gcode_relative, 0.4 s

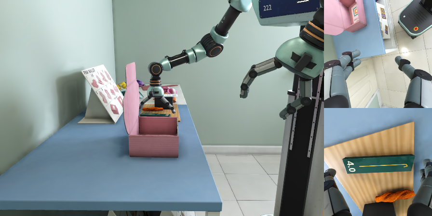R 367 -544 30, 0 0 -100, 79 -61 0, 126, tips 0 -98 129, 12 97 132, -12 97 132. L 435 233 255, 16 -51 -85, -66 59 -47, 79, tips 0 48 145, 12 -48 146, -12 -48 146. Base. Camera 866 616 373, -41 -88 -24, -91 42 0

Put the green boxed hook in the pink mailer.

T1 G91 G1 X-0.3 Y-0.1 Z-9.7
T2 G91 G1 X0.0 Y0.0 Z0.0 A0.0 B0.0 C0.0 S79.2
